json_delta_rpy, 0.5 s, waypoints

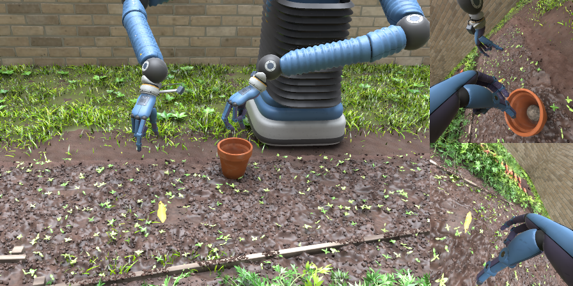R 660 -680 265, 0 0 -100, 91 -42 0, 74, tips 15 -18 142, 18 105 143, 6 36 98, -9 32 71. L 596 -365 282, 1 -4 -100, -34 94 -4, 30, tips 15 -19 145, 24 -64 142, 6 -65 143, -9 -31 70. Camera 1914 -560 896, -89 8 -46, 8 100 2

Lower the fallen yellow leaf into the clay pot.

{"right": {"position": {"x": 0.7, "y": 0.4, "z": -0.3}, "rotation": {"roll": 0.0, "pitch": 0.0, "yaw": 0.3}, "grip": 0.71, "thumb": {"thumb_x": -0.1, "thumb_y": -4.1, "thumb_z": -1.8}, "index": {"index_x": -2.8, "index_y": 3.4, "index_z": -1.1}, "middle": {"middle_x": 1.2, "middle_y": -2.6, "middle_z": -18.2}, "ring": {"ring_x": 0.0, "ring_y": 0.0, "ring_z": 0.1}}, "left": {"position": {"x": 0.4, "y": 0.9, "z": 2.0}, "rotation": {"roll": -0.2, "pitch": 0.2, "yaw": 0.3}, "grip": 0.27, "thumb": {"thumb_x": 0.0, "thumb_y": 2.1, "thumb_z": 0.0}, "index": {"index_x": 0.0, "index_y": -2.0, "index_z": 0.0}, "middle": {"middle_x": 0.0, "middle_y": -1.5, "middle_z": 0.0}, "ring": {"ring_x": 0.0, "ring_y": 0.0, "ring_z": 0.1}}}
